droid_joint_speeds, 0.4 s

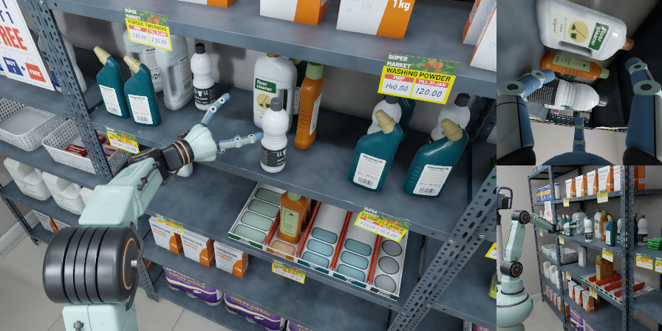R joints -26 10 104 70 -61 -41, 618 68 508, 87 -49 0, -14 -24 96, 127, tips 0 -50 146, 71 41 147, -71 41 147. Torso joints 313. Base. Camera -43 -255 1071, 66 30 -69, 41 -91 0

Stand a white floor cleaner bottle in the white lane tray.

[0.01, 0.03, -0.05, -0.07, 0.11, -0.68, 0.11, 0.000, 0.000, 0.000, 0.000, 0.000, 0.000, 0.000, 0.000, 0.000, 0.000, 0.000, 0.000, 0.000]
